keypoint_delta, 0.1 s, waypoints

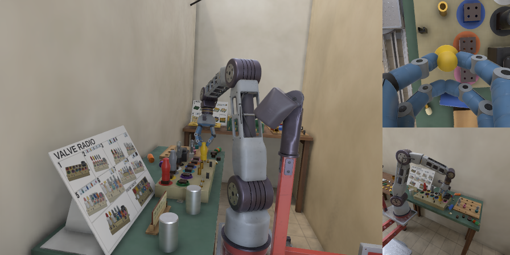R 80 297 1209, -5 96 -26, -98 0 19, 16, tips 18 -15 146, 18 18 146, -18 3 143, -18 -6 143. Base. Camera 426, 1 18 98, 100 -4 0

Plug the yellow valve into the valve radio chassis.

R497473491484500507514500501t501518492i500469485m500481489r500519490 B500499500
